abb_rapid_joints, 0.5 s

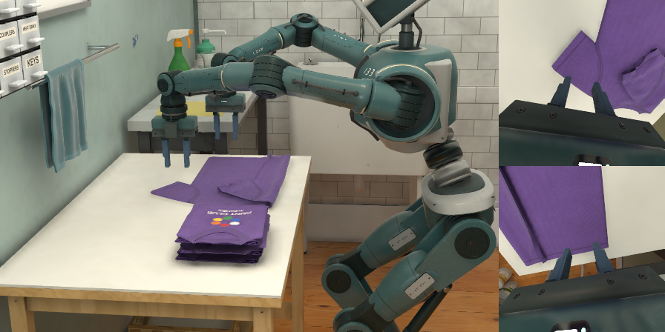R joints 113 28 -120 83 -67 75 -43, 527 -158 847, 0 0 -100, 100 0 0, 40. L joints 105 10 -121 48 -59 81 -59, 610 124 845, -1 0 -100, -100 1 1, 40. Torso joints 249. Base. Camera 159 1978 1406, 13 -95 -29, -99 -13 -2
T_ROB_R: MoveAbsJ [113.4,27.7,-120.4,83.5,-67.0,74.7,-42.7], vmax, fine, tool0;
T_ROB_R: g_MoveTo 40.3;
T_ROB_L: MoveAbsJ [105.3,9.8,-121.2,48.4,-59.2,80.7,-59.1], vmax, fine, tool0;
T_ROB_L: g_MoveTo 40.3;
Set_torso [248.8];
Set_base [0.0,0.0,0.0];

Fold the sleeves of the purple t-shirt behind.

T_ROB_R: MoveAbsJ [113.3,27.7,-120.4,83.4,-67.0,74.8,-42.7], vmax, fine, tool0;
T_ROB_L: MoveAbsJ [105.3,9.7,-121.2,48.2,-59.2,80.7,-59.2], vmax, fine, tool0;
Set_base [46.1,12.1,0.0];
